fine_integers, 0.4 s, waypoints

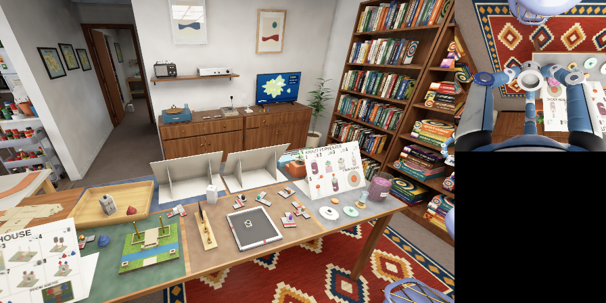R 323 -4 344, 0 -1 -100, 46 89 -1, 38, tips 0 -27 147, 24 14 146, -23 13 146. Base. Camera -136 1204 801, 85 -22 -47, -26 -96 -2
32284,-433,34372,7488,30483,-192,3835,0,-2696,14669,2418,1381,14630,-2312,1340,14629,0,0,0

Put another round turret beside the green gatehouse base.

32239,-401,34397,7485,30469,-187,2289,0,-1900,14402,1394,761,14226,-1490,834,14315,308,8243,-61
